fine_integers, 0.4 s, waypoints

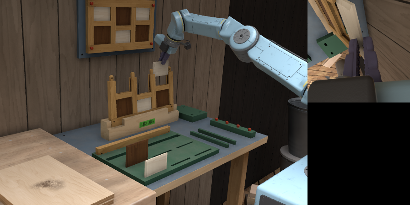R 843 -119 259, 46 -1 -89, 89 0 46, 7. Base. Camera -202 987 511, 67 -68 -28, -70 -71 5
84259,-11918,25887,19507,19536,4709,687,0,0,0

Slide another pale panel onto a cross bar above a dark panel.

84258,-11996,21840,19758,19963,4202,0,0,64,1
